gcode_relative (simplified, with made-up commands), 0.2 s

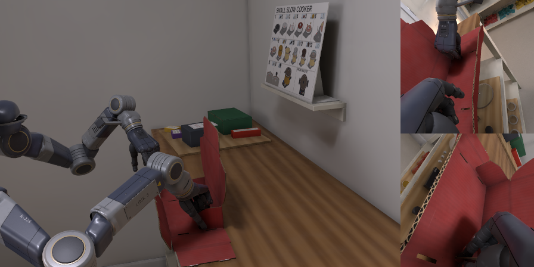R 607 -95 877, 36 -15 -92, 27 96 -5, 0, tips 11 36 124, 17 47 124, 6 46 60, -10 43 56, -22 42 51. L 475 161 949, 2 -4 -100, -47 88 -5, 72, tips 15 12 123, 16 -106 123, 6 -43 75, -10 -40 66, -21 -39 59. Base. Camera 445 -1094 1421, 17 95 -28, 98 -19 -6

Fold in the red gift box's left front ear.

T1 G91 G1 X0.1 Y0.3 Z-0.1 A0.0 B0.0 C0.0 S0.5
T2 G91 G1 X-40.3 Y32.4 Z-3.4 A-0.4 B-0.2 C13.5 S71.7
